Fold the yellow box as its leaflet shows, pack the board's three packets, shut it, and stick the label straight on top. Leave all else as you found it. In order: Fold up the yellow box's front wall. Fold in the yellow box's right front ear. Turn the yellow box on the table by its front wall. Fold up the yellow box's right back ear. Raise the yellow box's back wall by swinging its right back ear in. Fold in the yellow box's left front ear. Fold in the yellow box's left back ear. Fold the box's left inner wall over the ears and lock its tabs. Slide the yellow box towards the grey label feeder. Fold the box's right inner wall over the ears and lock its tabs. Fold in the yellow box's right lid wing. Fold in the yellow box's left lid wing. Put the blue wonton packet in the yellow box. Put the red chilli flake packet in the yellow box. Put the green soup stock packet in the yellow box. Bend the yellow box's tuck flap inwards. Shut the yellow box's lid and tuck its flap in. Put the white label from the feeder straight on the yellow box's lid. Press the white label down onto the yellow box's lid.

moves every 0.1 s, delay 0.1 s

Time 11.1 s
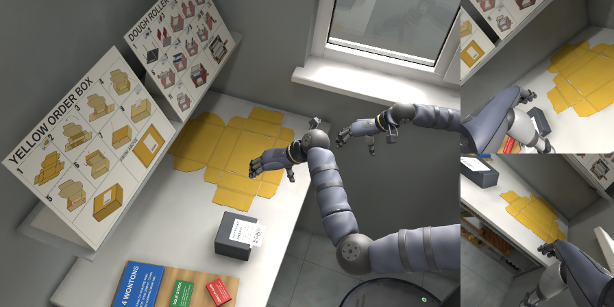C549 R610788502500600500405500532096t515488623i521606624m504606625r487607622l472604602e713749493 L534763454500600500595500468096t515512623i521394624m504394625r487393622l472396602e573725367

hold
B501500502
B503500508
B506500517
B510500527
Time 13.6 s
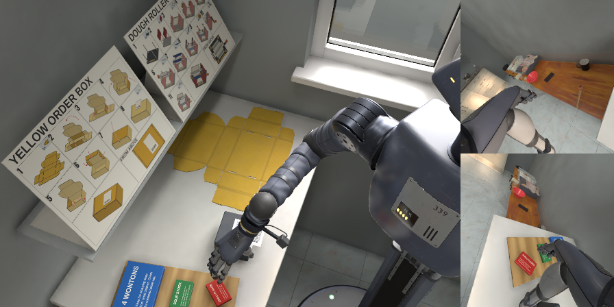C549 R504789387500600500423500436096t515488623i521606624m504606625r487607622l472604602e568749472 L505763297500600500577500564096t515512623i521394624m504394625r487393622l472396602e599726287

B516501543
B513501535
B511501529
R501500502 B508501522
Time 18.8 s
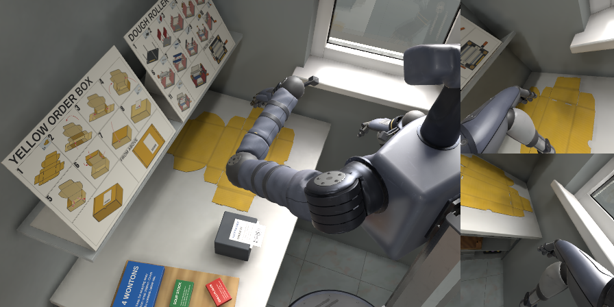C549 R626788507500600500449500586096t515488623i521606624m504606625r487607622l472604602e698749433 L536763520500600500551500414096t515512623i521394624m504394625r487393622l472396602e510726428

hold
hold
B500500500
Ri498500500m500487500r500495501
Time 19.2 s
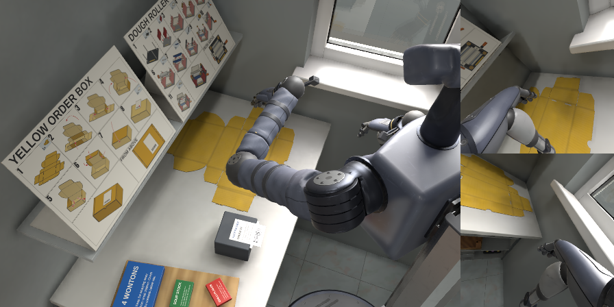C549 R626789507500600500449500586096t515488623i521606624m504606625r487607622l472604602e698749433 L537763520500600500551500414096t515512623i521394624m504394625r487393622l472396602e510726428

Ri496500500m500461491r500472499l501485506
Ri495500500m501444468r501440477l505454502
Rm502454454r502442452l507437477
Ri498500500m502477460r505467448l506453454
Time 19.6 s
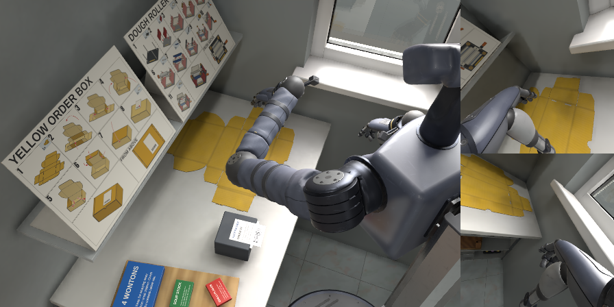C549 R626789507500600500449500586078t515488623i517605624m505556605r485558611l473571608e698749433 L537763521500600500551500414096t515512623i521394624m504394625r487393622l472396602e510726429

Rm501494479r503492468l504482458
Rr500499492l500499479
Rr500500498l501500496
R493497502500497500500t500506501i500494501r499501498l501500497 L497499499500503500500
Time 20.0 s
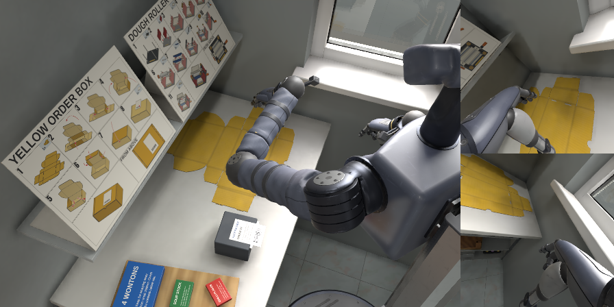C549 R626788507500600500449500586072t515488623i516605624m506544575r491539569l478538562e698749433 L537763521500600500551500414096t515512623i521394624m504394625r487393622l472396602e510726428

R477490506500490501500t500512501i500489501 L490496497500510500500
R464485509501485501500t500513501i500488501r500500498l500501498 L483494497500516500500
R458482510501483501500t500511498i499487493 L480494497500519500500
R457482510501482502500t500511492i500486487 L480494496500519500500
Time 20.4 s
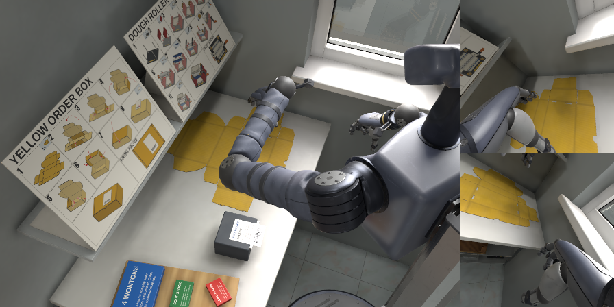C549 R614784510499600501436499577053t515500624i516593625m506543575r490540566l479539560e695750442 L532761519500600500535500406096t515512623i521394624m504394625r487393622l472396602e505724425

R459482511501482502500t501513483i501488483 L482494496500518499500
R461482511500482502500t501513492i500496500m500500499 L483493496500518499500
R460482510500482502500t499500498i500501499 L484494496500518500500
R459483510501483502500t499501496i500499497 L483494496500518500500
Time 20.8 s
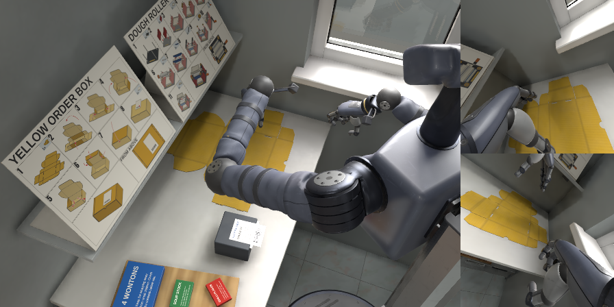C549 R596776514497600501417497556031t517516613i515580615m506544574r490540566l479539560e685750460 L524758518500600500507500400096t515512623i521394624m504394625r487393622l472396602e497721419

R459483511501483502500t499506497i501491494m500500499r500500499l500500499 L480494496500519500500
R459482510501483502500t499498499i499500498m500500501r499500500l501500500 L478493496500519500500
R459482510501483503500t500499501i500500499m500500501r499500500l501500500 L479493495500518500500
R460482511501482503500t501498496i500504498r500500501 L484494496500515500500
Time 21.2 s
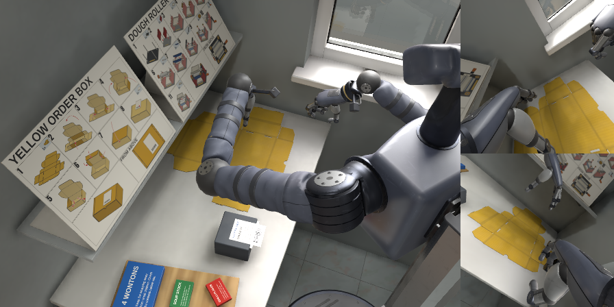C549 R577768519494600501405494532029t515516611i516576610m506543574r490540566l479539559e671748475 L515756516500600500478500402096t515512623i521394624m504394625r487393622l472396602e492717416

R460482511501482502500i500501498 L492497498500508500500
R459483511500483502500
R459483511500483502500
R466485508501485502500 L501500500500500500500
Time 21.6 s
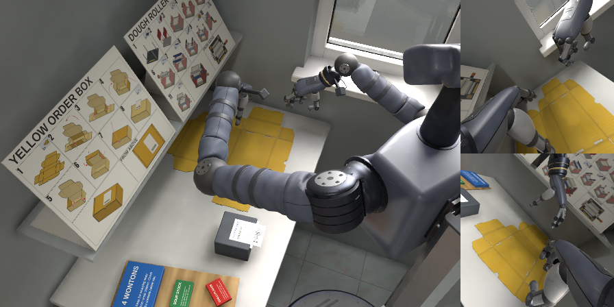C549 R559760524491600499401491505030t516516607i516578608m506544575r490540566l479539560e654742487 L512755515500600500468500405096t515512623i521394624m504394625r487393622l472396602e490715415

R483491503
R497497501
hold
hold
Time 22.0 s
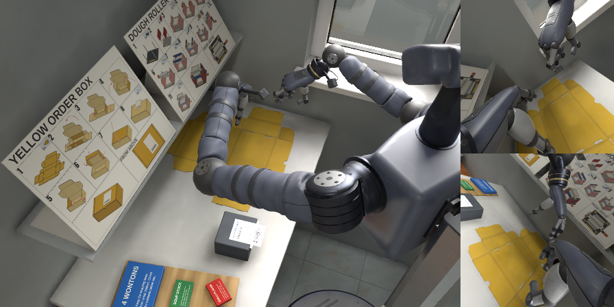C549 R552757525490599499401490495030t516516607i516578608m506544575r490540566l479539560e644737491 L512755515500600500468500405096t515512623i521394624m504394625r487393622l472396602e490715415

R500501500500500500500
hold
R499500499 L498501500
hold
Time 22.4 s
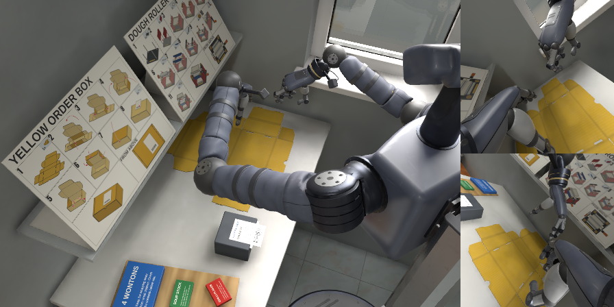C549 R552757525490599499401490495030t516516607i516578608m506544575r490540566l479539560e644737491 L512755515500600500468500405096t515512623i521394624m504394625r487393622l472396602e490715415

hold
hold
hold
hold
R500502500e498504498 L500502499
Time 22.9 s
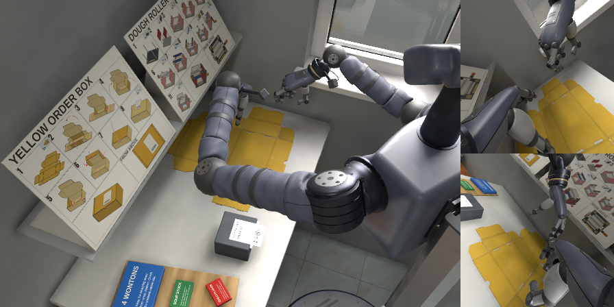C549 R552757525490599499401490495030t516516607i516578608m506544575r490540566l479539560e644738491 L512755515500600500468500405096t515512623i521394624m504394625r487393622l472396602e491715415

R500506500e498508498 L500507499e498504500
R500511500e499513499 L500512500e498509500
R500516500e500517500 L500516501e499516500
R500521500e500520500 L500521501e500521500
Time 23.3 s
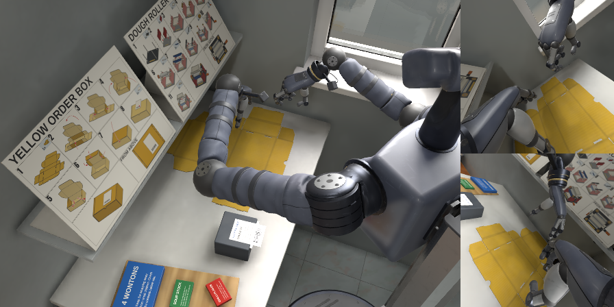C549 R552760525490599499401489495030t516516607i516578608m506544575r490540566l479539560e644741491 L512758515500600500468500405096t515512623i521394624m504394625r487393622l472396602e490718415

R500525500e501522499 L500525500e501523500
R500526500e501522499 L500525500e501523500
R500522500e500521499 L500522500e500521500
R500519500e500520500 L501520500e500520500
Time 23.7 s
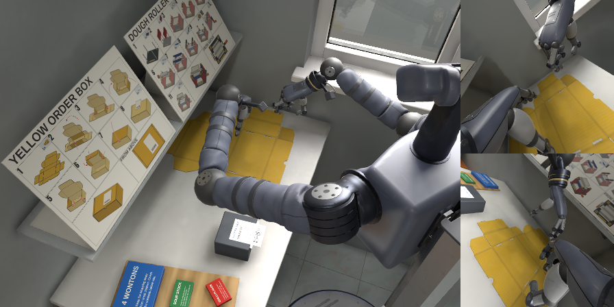C549 R552770525490599499401490495030t516516607i516578608m506544575r490540566l479539560e644750490 L512767515500600500468500405096t515512623i521394624m504394625r487393622l472396602e490728415

R500519500e500520500 L500519499e500520500
R500520500e500520500 L500520499e500520500
R500519500e500520500 L500519500e500520500
R500520500e500520500 L500520500e500520500
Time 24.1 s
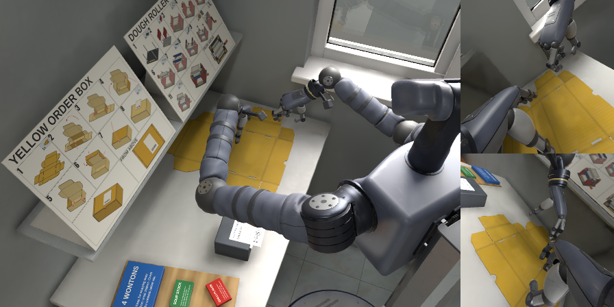C549 R552779525490599499401490495030t516516607i516578608m506544575r490540566l479539560e644760490 L512776515500600500468500405096t515512623i521394624m504394625r487393622l472396602e490737415

R500519500e500520500 L500519500e500519500
R500519500e500520500 L500519500e500519500
R500519500e500520500 L500519500e500520500
R500520500e500520500 L500520500e500520500
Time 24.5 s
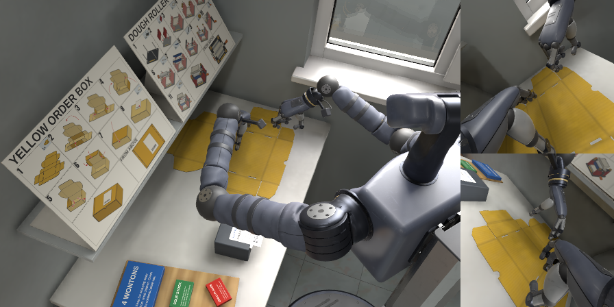C549 R552789525490599499401490495030t516516607i516578608m506544575r490540566l479539560e644768490 L512786515500600500468500405096t515512623i521394624m504394625r487393622l472396602e490745415

R500519500e500520500 L501520500e500520500
R501519500e500520500 L501520500e500520500
R501519500e501520500 L500519499e500520500
R500520499e501520500 L500519499e500520500
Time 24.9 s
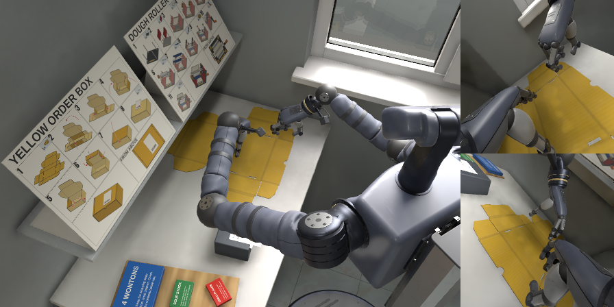C549 R552798525490599499401490495030t516516607i516578608m506544575r490540566l479539560e644777490 L512796515500600500468500405096t515512623i521394624m504394625r487393622l472396602e490754415

R500520499e500520500 L500520500e500520500
R500518500e500519501 L500518500e500519500
R500514500e499518502 L500514500e499517501
R500508500e499513502 L500508500e499512501
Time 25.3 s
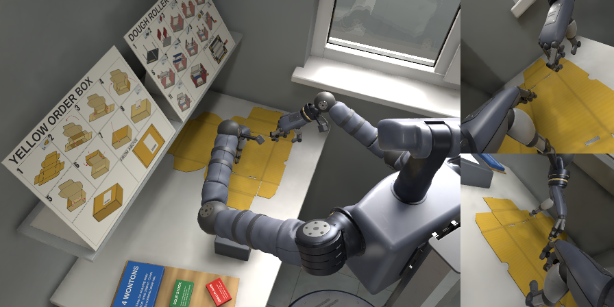C549 R552807525490599499401490495030t516516607i516578608m506544575r490540566l479539560e644786490 L512804515500600500468500405096t515512623i521394624m504394625r487393622l472396602e490763415

R500503500 L500503500
hold
hold
hold
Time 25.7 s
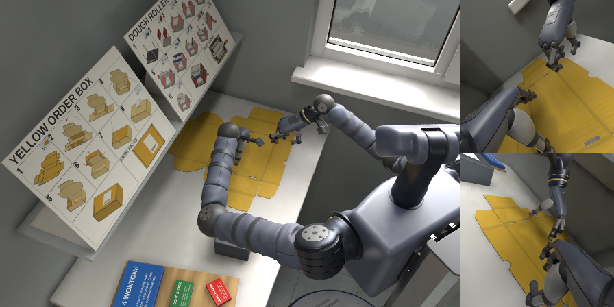C549 R552809525489599499401489495030t516516607i516578608m506544575r490540566l479539560e644790491 L512806515500600500468500405096t515512623i521394624m504394625r487393622l472396602e490766415

hold
R504515498 L502511498
R507528496501499500500 L505522497
R505520497 L505525497
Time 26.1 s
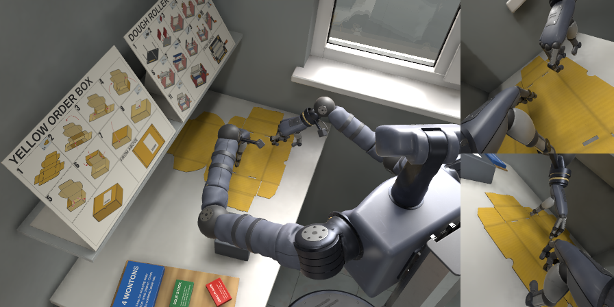C549 R553813525490599499401490494030t516516607i516578608m506544575r490540566l479539560e645791490 L512810515500600500468500405096t515512623i521394624m504394625r487393622l472396602e490767415

R502506500500500500500 L504523497
R500501500 L502520496499500500500
L500520495
L499525495496500501500
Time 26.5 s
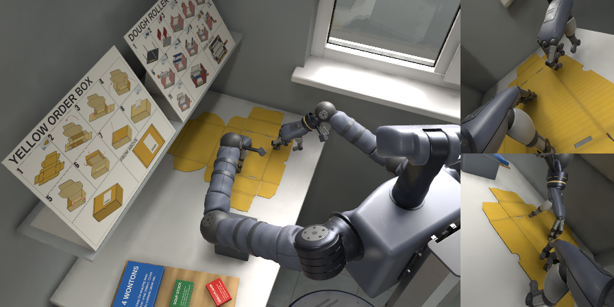C549 R554816524490599500401490494030t516516607i516578608m506544575r490540566l479539560e646792488 L514816514500600503468502405096t515512623i521394624m503393624r487393622l472396602e492771413

L498529494494500501500
L498530494m501501502
Lt502500500m502501503
hold
hold
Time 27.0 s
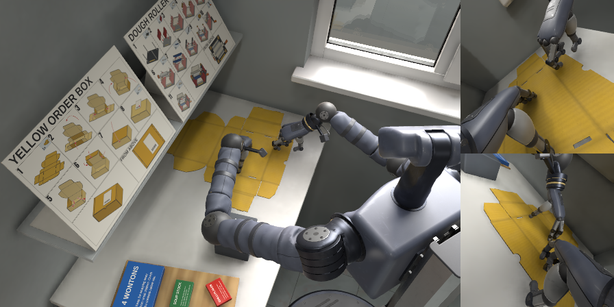C549 R554816523489599500401489494030t516516607i516578608m506544575r490540566l479539560e646792488 L514816514499600503469502405096t514512623i521394624m503393623r487393622l472396602e492772413

Lm502502504
Lt503499501
R497503505
R496504506 L498531494
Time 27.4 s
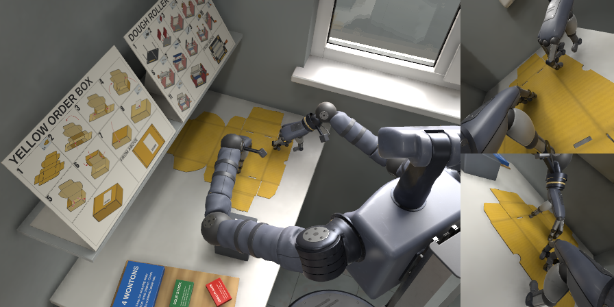C549 R554816523489599500401489494030t516516607i516578608m506544575r490540566l479539560e646793488 L514816514499600504469503405096t514512623i521394624m504393625r487393622l472396602e492772412

R496504506 Lt503500500m502502503
hold
Lt503500500m502503503
hold
hold
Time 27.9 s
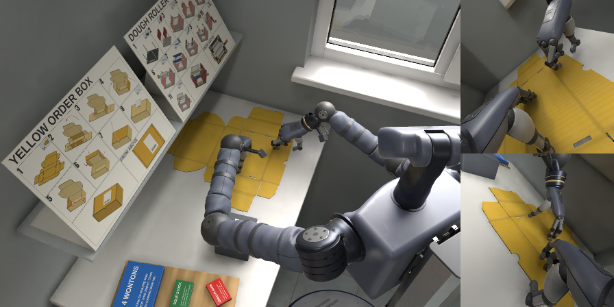C549 R554816524489599500401489494030t516516607i516578608m506544575r490540566l479539560e645792488 L514816514499600504469504405096t515512623i521394624m504393625r487393622l472396602e492772412

R497509504 L499529494
R496517504 L499528494t504501500
R496515504 L499527495t506501500m502504503
R497508504 Lt504501500
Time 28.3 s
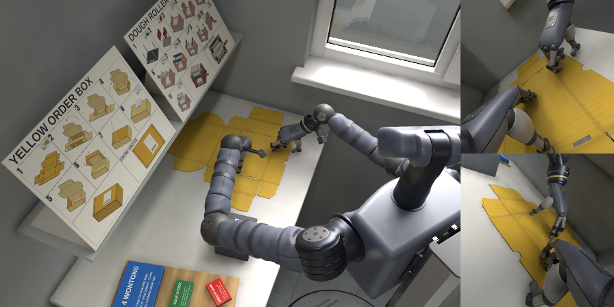C549 R553819525489599500401489494030t516516607i516578608m506544575r490540566l479539560e645793488 L514816513499600504469504405096t515511623i521394624m504392625r487393622l472396602e491772412

R495507504t499499500 Lt506502500m502505503
R491507506 Lt505502499m502506502
R489507506
R490507506 Lt504503499m502506502
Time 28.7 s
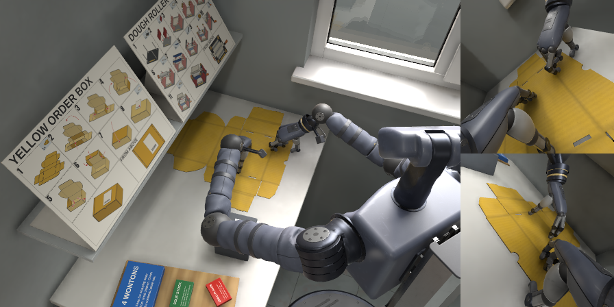C549 R552819525490599500401490494032t518514607i516578608m506544575r490540566l479539560e644792488 L514816513499600504469504405096t515511623i521394624m504392625r487393622l472396602e491772412

R491507505t496502500 Lm502507502
R492505504t495503499 Lt505503499
R492502504499499500500t494505499 Lm503507503
R491498504500499499500 Lt506503499
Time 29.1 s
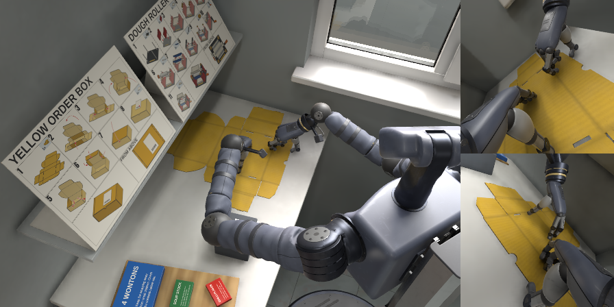C549 R551819526491600500401491494034t519512608i516578608m506544575r490540566l479539560e642792488 L514816514499600504469503405096t514512623i521394624m503393625r487393622l472396602e492772412

R489493505500500500500t493507498
R487488506500500502500t492508497 Lt506504498m503507503
R485486506500499505500t493509496 Lt506505498m504507503
R483485506499499507500t494509495 Lt504504498
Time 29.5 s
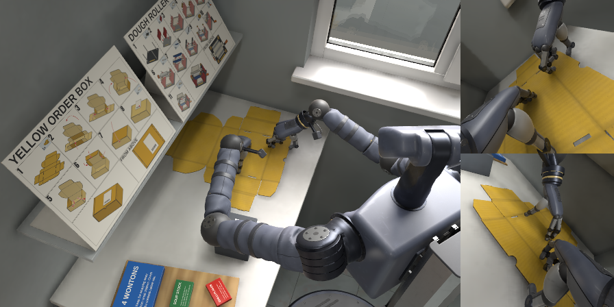C549 R549816527490600500401490494035t516511610i516578608m506544575r490540566l479539560e640790490 L513816514499600505469504405096t517515622i521394624m501392625r487393622l472396602e491772412

R480485507499500510500t495510494 Lt502504498m506508503
R477485509499500514500 Lt501503498
R480490517499499512500t501500499
R482492524499500511500t504495502 L503526494t499501499m507509503
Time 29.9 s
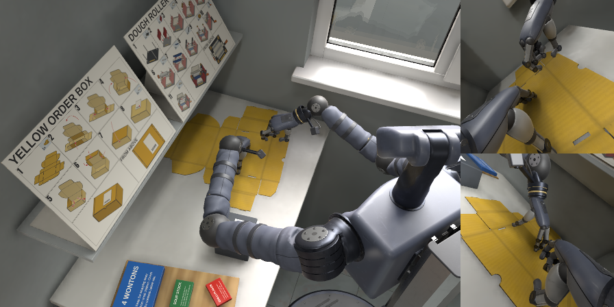C549 R542809529477597499403477494025t511521605i516578608m506544575r490540566l479539560e637790490 L512816514499600505470505405096t518517620i521394624m501392625r487393622l472396602e491772411

R479497525500500507500 L504526495t500501500m508510503
R475503523500500503500 Lt496500500
R476507517t501498501 Lt500499500
R483510511 Lt496499500m508510503
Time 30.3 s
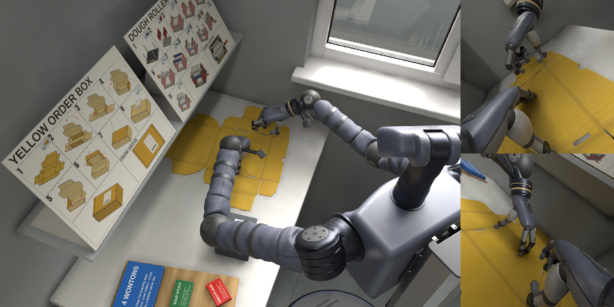C549 R531807539466594498406466494030t515516607i516578608m506544575r490540566l479539560e628784492 L512816514499600506471505405096t517517620i521394624m502393625r487393622l472396602e491772411

R493505506500501498500 L505522494491503500500t500499500m509510503
R502497503500501496500 L505516495t497498501m509510504
R514490498501500496500 L506506496493503500500t502498501m508511504
R525486493 L507497497t502498501
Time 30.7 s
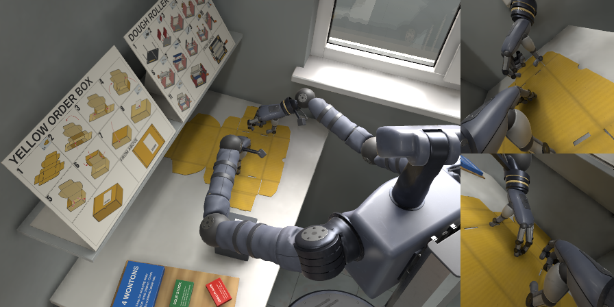C549 R529808540469595498405469495031t515515607i516578608m506544575r490540566l479539560e624780493 L513816514500600505470504405096t516517620i521394624m505392625r487393622l472396602e491772411

R532488494501501497500 L515494495496502502500t501497502m504511502
R535492497502503494500 L526494492498501504500t498497503m503507501
R535496502505506491500 L532496490500501506500m499496498
R534498507507508489500 L532499490501501506500t501499501m496493498
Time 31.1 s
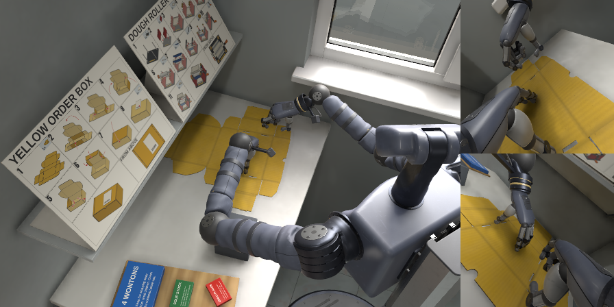C549 R544802539476597503403476497031t515515607i516578608m506544575r490540566l479539560e636785494 L521813511496600502468501405096t516513623i522395625m510402628r487393622l472396602e491772412

R534499510508508487500 L523507492501500504500t499500500m496493497e503503501
R534499511508509487500 L512514494500500502500t499500500m496496499
R534499511508509487500 L504518495499500501500m497498499
R533499510507508487500 L501522495498500501500
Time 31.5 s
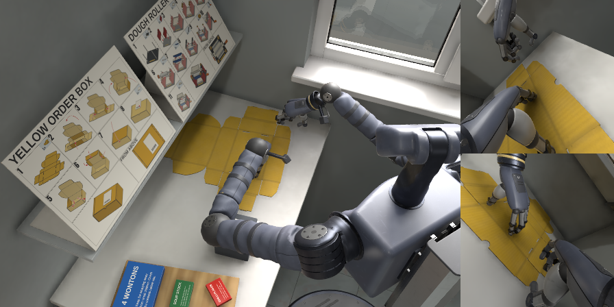C549 R558802543493599516401492507031t515515607i516578608m506544575r490540566l479539560e647784496 L529815508490599504468501405096t515512623i521394624m506395625r487393622l472396602e492773412

R521500508505506491500 L499523496t501500500
R506502505 L498522497495500500500m501499501
Lm502499502
Lt505499501
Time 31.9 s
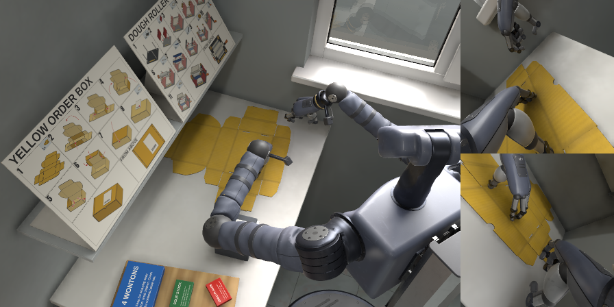C549 R569801546507597524401504516031t515515607i516578608m506544575r490540566l479539560e652782497 L530816508490599505469502405096t512513622i520394624m502394624r487393622l472396602e493774411

Lm502499503
R499502503 Lt505499501m502499503
R499503503 Lt506499501m503499503
R500503503 Li501501500
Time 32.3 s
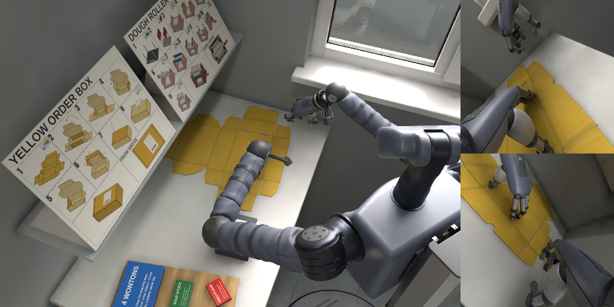C549 R569801546507597524401504515031t515515607i516578608m506544575r490540566l479539560e651782497 L530816508490599506468503405096t513512623i521394624m503394625r487393622l472396602e493774411

L498523497t506500500i501500500m503498502
Lt506499500
Lt507499501
Li499500500m503498502
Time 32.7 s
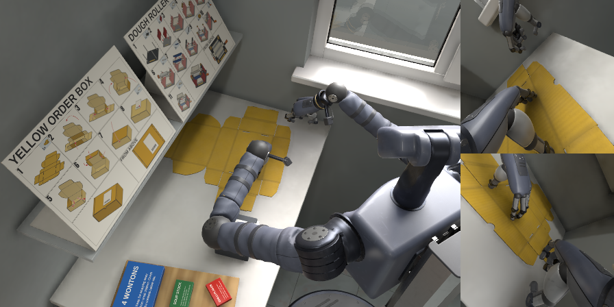C549 R569801546507597524401504515031t515515607i516578608m506544575r490540566l479539560e652782497 L530816508490599507468503405096t513513622i522394624m503394625r487393622l472396602e492774411

hold
Lt507499500
Lt507499500
hold
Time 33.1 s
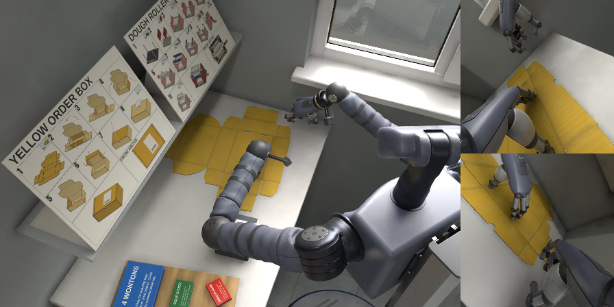C549 R569801546507597524401504515031t515515607i516578608m506544575r490540566l479539560e652782497 L530816508490599507468503405096t514512623i521394624m504394626r487393622l472396602e492774411

Lt508499500m503498501
hold
Lt509498501
Lt510497501m502498501
hold
Lt510496501
R495505500498498501500 L500520497t511497501
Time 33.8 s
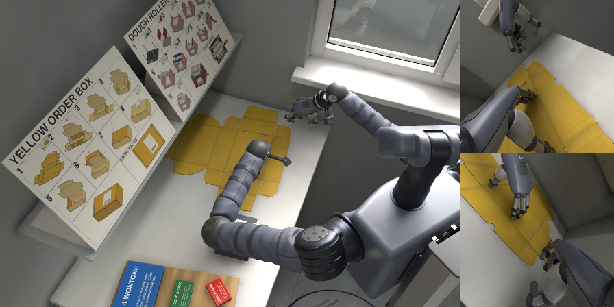C549 R569801546507597524401504515031t515515607i516578608m506544575r490540566l479539560e652782497 L530816508490599506468503405096t515512622i521394624m505393625r487393622l472396602e492774411

R486511489494493503500 L500510497
R477517479490489505500 L495501500495499499500t511497500
R474518475489487507500 L479497508496497496500t506498500
R475517474489487507500 L464496514496496494500t499500500m500501500
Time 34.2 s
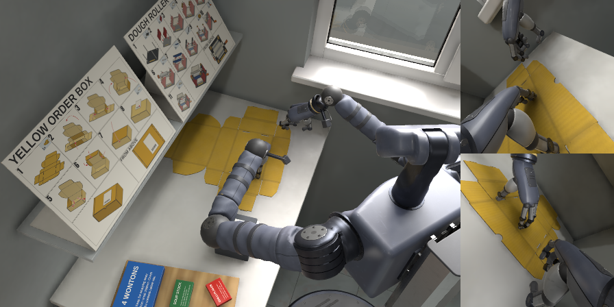C549 R561806539500599514400499503031t515515607i516578608m506544575r490540566l479539560e649784496 L528815508491600503469500405096t525509623i521394624m507391626r487393622l472396602e492774411

R477518476490488506500 L460498515497496493500t491503500m498502499
R480521480492490505500 L467503513499496494500t490503500m498502499
R488525489496495503500 L482511506499498497500
R496525496 L495517499498499500500
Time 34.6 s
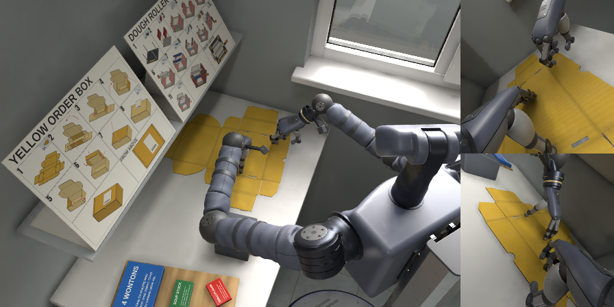C549 R552814528490600500401490487031t515515607i516578608m506544575r490540566l479539560e643788492 L513815514501600500474500403096t517512623i521394624m505393625r487393622l472396602e491771413

R500518500500500501500 L498523495m498501501
R498512502 L497527494496500501500
R495508503 L497527495494500501500m498502502
R492508504499500499500 Lm498503502
